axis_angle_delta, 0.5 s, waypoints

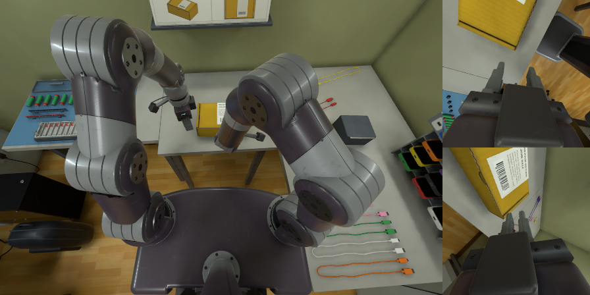R 428 -73 933, 73 -25 -64, 66 0 75, 14. L 422 131 939, 0 -6 -100, -97 -24 1, 50. Base. Head 0 63. Camera 4 2 1537, 45 0 -89, 0 -100 0

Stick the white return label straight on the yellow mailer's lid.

right position: 2.2 -13.7 2.3; rotation: -0.20 -0.81 -0.56 1.3
left position: 7.8 -11.1 -1.5; rotation: 0.17 -0.15 -0.97 10.4
base: 0.0 0.0 0.0
head: 0.1 -0.1
